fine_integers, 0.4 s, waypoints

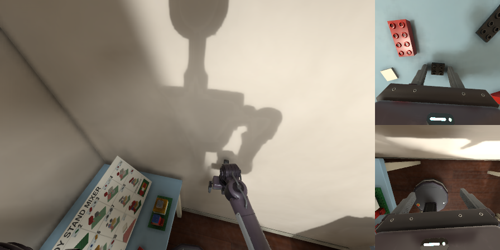R 421 -139 148, 0 0 -100, 0 -100 0, 110. L -60 462 14, 0 -1 -100, 61 79 -1, 49. Base. Camera 135 12 872, 73 7 -68, 10 -99 0
42057,-13869,14750,31403,0,-34,11000,-5955,46178,1380,10137,29701,-129,4947,0,0,0

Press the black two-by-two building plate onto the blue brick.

42079,-13869,14749,31415,-1,-16,11000,-5969,46232,1322,10151,29743,-24,1847,0,-2,-3
